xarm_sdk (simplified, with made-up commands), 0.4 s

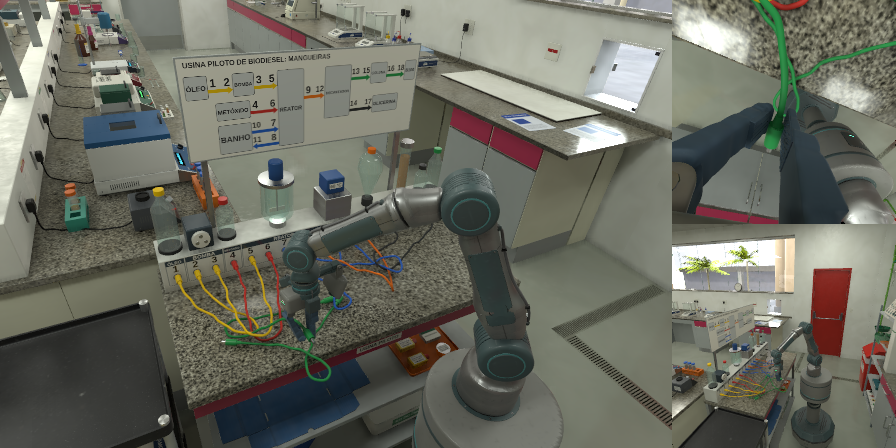R 249 417 125, -10 -5 -99, 21 -98 2, 15. Base. Camera -477 642 962, 78 -30 -55, -34 -94 4
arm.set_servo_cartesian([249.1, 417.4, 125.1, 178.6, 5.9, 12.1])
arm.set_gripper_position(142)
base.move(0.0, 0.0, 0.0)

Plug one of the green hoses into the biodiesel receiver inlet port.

arm.set_servo_cartesian([259.5, 446.4, 211.2, 179.8, 15.6, -16.0])
arm.set_gripper_position(0)
